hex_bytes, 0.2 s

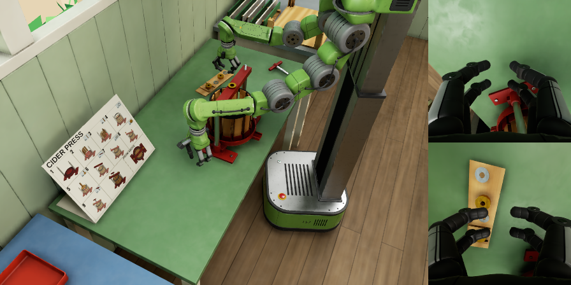R 67 1153 1581, 0 100 -1, 90 -1 -43, 31, tips 18 -24 131, 18 23 131, -18 23 130, -18 -23 130. L -58 1116 954, 0 100 0, -61 0 79, 30, tips 18 23 147, 18 -23 147, -18 -23 147, -18 23 147. Base. Camera 1228, 0 73 68, 100 0 0

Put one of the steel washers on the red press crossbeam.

A4071191A7F980E7CDC0A8008008008008008008008008008008008007FC8027FD800800800C29800800800800800800800800800800800800800800800
